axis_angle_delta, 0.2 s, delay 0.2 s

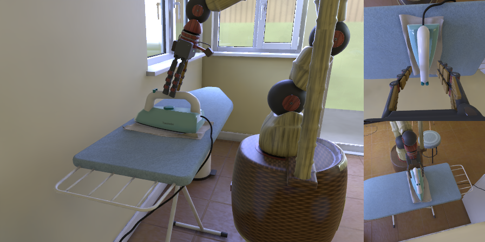R 423 60 1036, 31 0 -95, 0 100 0, 75. Camera 76 984 1254, 31 -89 -33, -95 -32 0

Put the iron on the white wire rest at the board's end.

position: -1.7 0.0 5.0; rotation: 0.40 0.85 -0.35 0.1; gripper: 8.0
